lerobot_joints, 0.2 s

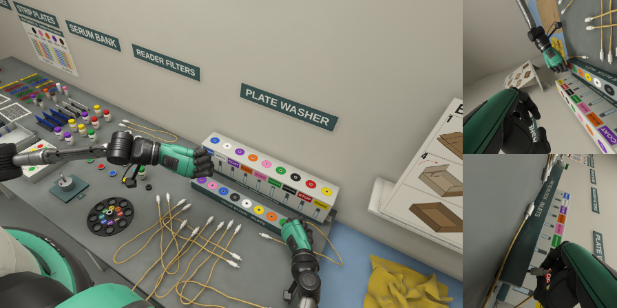R joints -1 39 -7 90 112 -20 -151, 561 -328 65, 92 -21 -32, 25 97 8, 0, tips 16 42 104, 20 49 107, 7 45 62, -10 43 56, -22 42 51. L joints 39 41 -54 122 36 -32 -58, 484 -31 241, 91 -24 -33, 25 97 -1, 6, tips 17 -32 106, 18 -62 108, 6 -44 74, -10 -40 66, -21 -39 59. Torso joints 353. Base. Camera 77 -306 754, 63 32 -70, 51 -86 7
{"right_j1.pos": -1.0, "right_j2.pos": 39.5, "right_j3.pos": -6.9, "right_j4.pos": 90.3, "right_j5.pos": 112.1, "right_j6.pos": -20.1, "right_j7.pos": -151.1, "right_grip.pos": 0, "right_thumb_x.pos": 15.9, "right_thumb_y.pos": 42.3, "right_thumb_z.pos": 104.3, "right_index_x.pos": 19.5, "right_index_y.pos": 49.4, "right_index_z.pos": 107.3, "right_middle_x.pos": 6.8, "right_middle_y.pos": 45.1, "right_middle_z.pos": 61.6, "right_ring_x.pos": -10.5, "right_ring_y.pos": 43.4, "right_ring_z.pos": 56.1, "right_little_x.pos": -22.0, "right_little_y.pos": 41.7, "right_little_z.pos": 50.8, "left_j1.pos": 38.8, "left_j2.pos": 40.5, "left_j3.pos": -53.8, "left_j4.pos": 122.3, "left_j5.pos": 35.6, "left_j6.pos": -32.4, "left_j7.pos": -57.9, "left_grip.pos": 6, "left_thumb_x.pos": 17.5, "left_thumb_y.pos": -31.8, "left_thumb_z.pos": 106.1, "left_index_x.pos": 17.9, "left_index_y.pos": -61.8, "left_index_z.pos": 107.6, "left_middle_x.pos": 6.3, "left_middle_y.pos": -43.6, "left_middle_z.pos": 74.1, "left_ring_x.pos": -9.8, "left_ring_y.pos": -39.9, "left_ring_z.pos": 66.3, "left_little_x.pos": -21.5, "left_little_y.pos": -38.7, "left_little_z.pos": 59.4, "t1.pos": 352.5, "forward.pos": 0.0, "left.pos": 0.0, "turn_left.pos": 0.0}

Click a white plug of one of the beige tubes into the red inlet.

{"right_j1.pos": -0.9, "right_j2.pos": 39.5, "right_j3.pos": -6.9, "right_j4.pos": 90.3, "right_j5.pos": 111.9, "right_j6.pos": -20.0, "right_j7.pos": -151.0, "right_grip.pos": 0, "right_thumb_x.pos": 20.2, "right_thumb_y.pos": 57.7, "right_thumb_z.pos": 94.8, "right_index_x.pos": 23.5, "right_index_y.pos": 33.1, "right_index_z.pos": 94.8, "right_middle_x.pos": 6.8, "right_middle_y.pos": 45.0, "right_middle_z.pos": 62.7, "right_ring_x.pos": -10.6, "right_ring_y.pos": 43.5, "right_ring_z.pos": 56.1, "right_little_x.pos": -22.2, "right_little_y.pos": 41.5, "right_little_z.pos": 51.0, "left_j1.pos": 38.9, "left_j2.pos": 40.4, "left_j3.pos": -53.9, "left_j4.pos": 122.1, "left_j5.pos": 35.6, "left_j6.pos": -32.4, "left_j7.pos": -58.0, "left_grip.pos": 6, "left_thumb_x.pos": 17.5, "left_thumb_y.pos": -31.7, "left_thumb_z.pos": 106.2, "left_index_x.pos": 18.2, "left_index_y.pos": -62.0, "left_index_z.pos": 107.5, "left_middle_x.pos": 5.7, "left_middle_y.pos": -43.6, "left_middle_z.pos": 73.9, "left_ring_x.pos": -9.9, "left_ring_y.pos": -39.5, "left_ring_z.pos": 66.1, "left_little_x.pos": -21.3, "left_little_y.pos": -38.6, "left_little_z.pos": 59.4, "t1.pos": 352.4, "forward.pos": 0.0, "left.pos": -0.1, "turn_left.pos": 0.0}
